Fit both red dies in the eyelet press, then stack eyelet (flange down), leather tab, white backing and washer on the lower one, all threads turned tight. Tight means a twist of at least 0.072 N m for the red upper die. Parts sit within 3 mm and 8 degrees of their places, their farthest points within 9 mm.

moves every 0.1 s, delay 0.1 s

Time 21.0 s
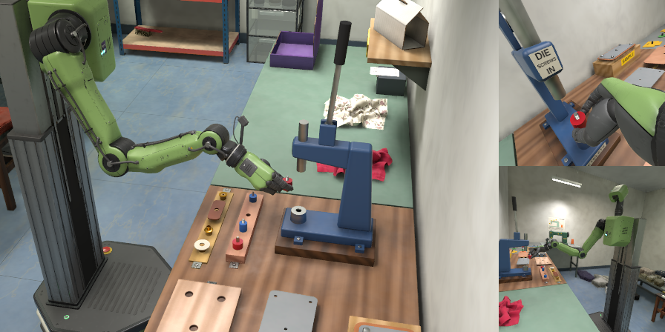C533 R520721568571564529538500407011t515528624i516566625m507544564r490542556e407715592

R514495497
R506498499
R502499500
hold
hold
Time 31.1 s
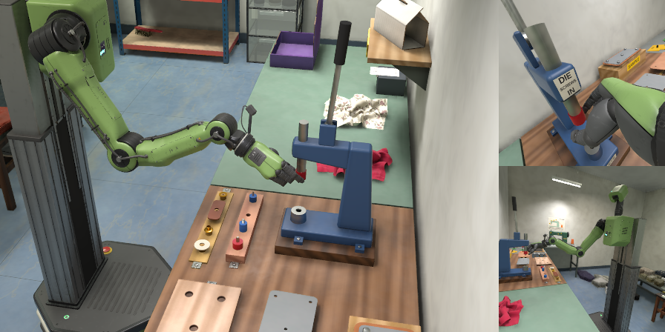C533 R525714569571564530539500408021t515525625i514577626m506544574r490540566e413712592

R514500499i501489499
R511498494i501492499
R510498490500501499500i501494499
R508499489500502500500i500499500m500501504
R502500488500502500500i500503500
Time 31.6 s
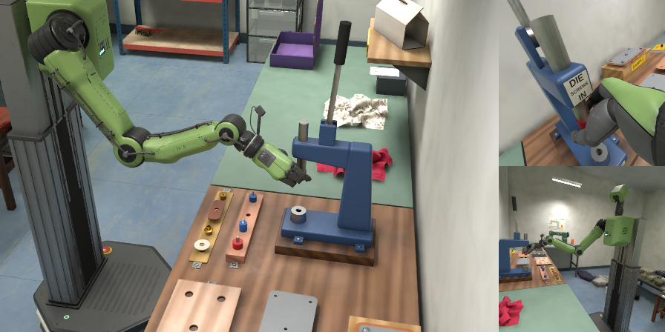C533 R530714567571564530539500408014t515525625i516565625m506543571r490540566e418708592

R495501488500503501500i499504501m499501504
R488501489
R484500490500503500500t498507499m499500500
R482499492t495510498m500500499
R481498496t493513498
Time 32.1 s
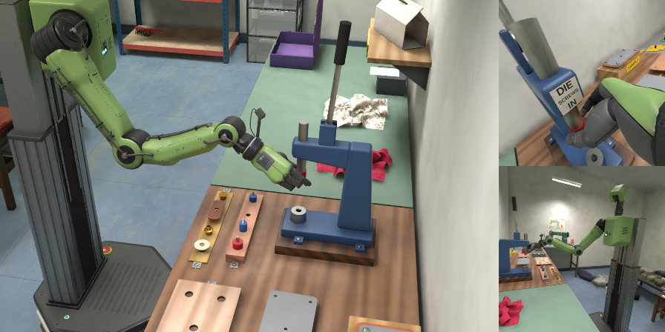C533 R528715563572564527535500406026t521515626i515569626m506544575r490540566e416709589

R481499501t491517497
R487500506t494516497
R496501508t500502499
R502501507500499500500t502496501
hold
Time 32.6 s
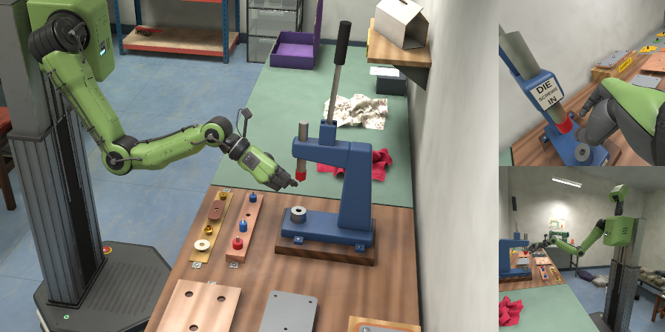C533 R520714563572564526534500406010t512531623i515569626m506544574r490540566e410713589

Rt501496501
R498500499t501495500i500503499
R494501498t501494500i500505499
R488503496500502501500t500495500i500505500
R479506493500503500500
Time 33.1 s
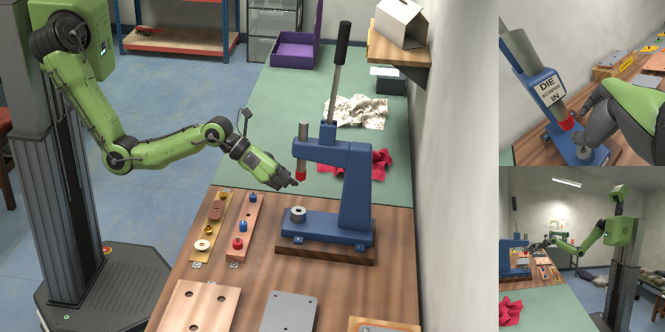C533 R520715564572564526535500406020t515522624i515571625m506544574r490540566e409713589

R471509490500504500500
R464515487500505500500
R460519485500505500500
R459524484500504500500
R460527483500504500500
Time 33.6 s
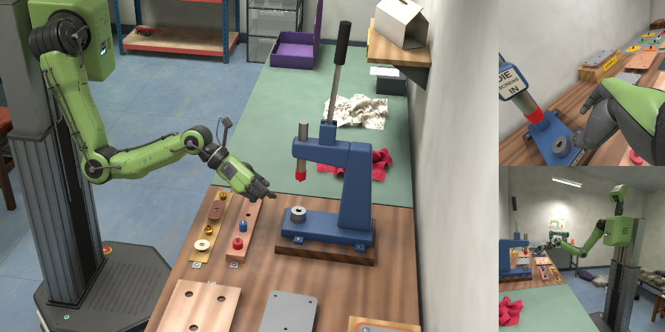C533 R504721558574564521528500404024t515520624i515574626m506544574r490540566e393718583

R461530483500503500500
R462531484
R465532485
R468532486
R475530488500499500500
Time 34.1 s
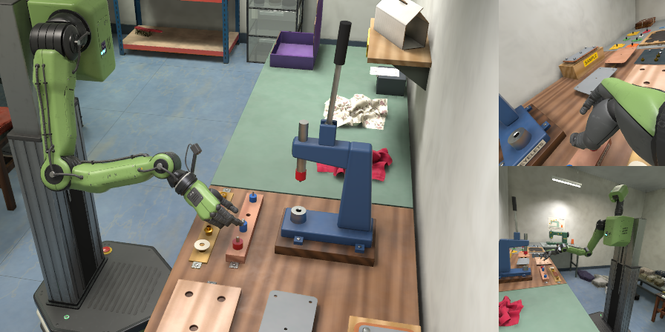C533 R484736549575564518523500403024t515520624i515574626m506544574r490540566e369718574

R482526491500498500500
R489520495
R493514497500499501500
R497507499
hold
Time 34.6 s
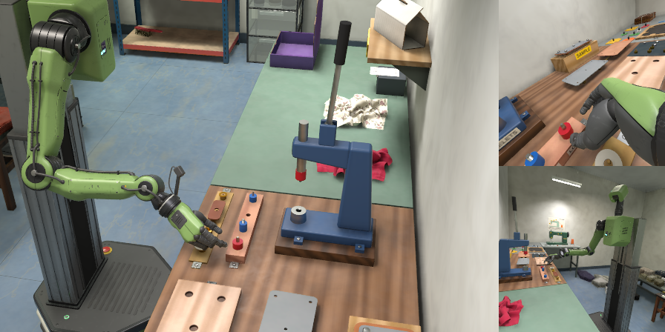C533 R475748545574564520526500403024t515520624i515574626m506544574r490540566e360716572

R500500500
hold
R501500501
R504502502
R509504503500499500500
R514508504
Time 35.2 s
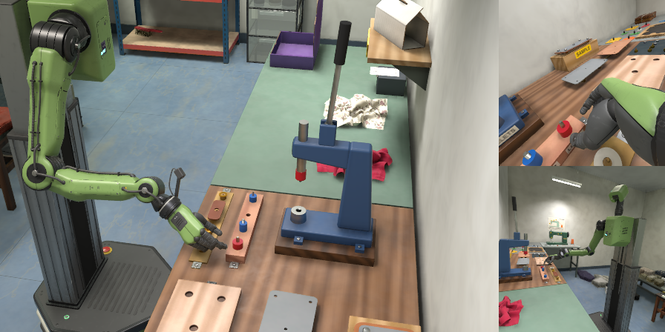C533 R476750545574564520526500403024t515520624i515574626m506544574r490540566e361716572

R518510505500499500500
R519510505500499500500
R516508504500499500500
R512506503
R508504502500499500500
